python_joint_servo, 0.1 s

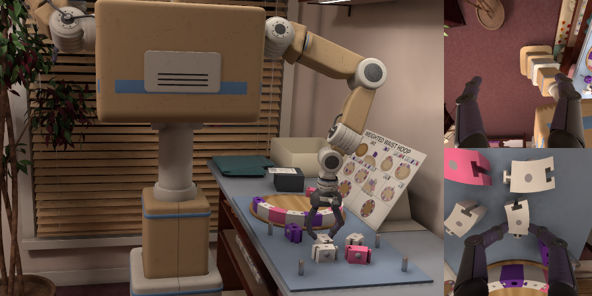R joints -30 73 -81 106 25 -29 -7, -85 -434 810, 0 0 -100, 14 99 0, 28, tips 0 -22 145, 0 22 146. L joints 146 40 -112 121 -84 44 -105, 297 279 1288, 0 0 -100, 0 -100 0, 126, tips 0 75 146, 0 -74 147. Torso joints 664. Base. Camera -1326 162 1390, 95 -21 -23, -21 -98 4
right.servo_j([-0.520, 1.271, -1.418, 1.843, 0.434, -0.506, -0.130])
right.gripper.move(0.028)
right.move_thumb(0.000, -0.022, 0.145)
right.move_index(0.000, 0.022, 0.146)
left.servo_j([2.556, 0.700, -1.961, 2.107, -1.459, 0.767, -1.841])
left.gripper.move(0.126)
left.move_thumb(0.000, 0.075, 0.146)
left.move_index(0.000, -0.074, 0.147)
torso.move(0.664)
base.move(0.000, 0.000, 0.000)

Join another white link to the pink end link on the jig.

right.servo_j([-0.542, 1.315, -1.426, 1.907, 0.471, -0.521, -0.148])
right.gripper.move(0.013)
right.move_thumb(0.000, 0.010, 0.129)
right.move_index(0.000, -0.023, 0.118)
